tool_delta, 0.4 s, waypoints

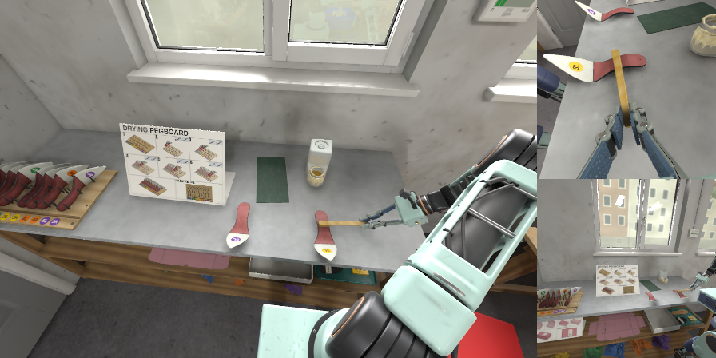R 362 718 413, -72 69 6, 1 -8 100, 13. Base. Head 6 49. Camera 761, 0 75 66, 100 0 0

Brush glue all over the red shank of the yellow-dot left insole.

R498500493500500500496 B500500500 E499500
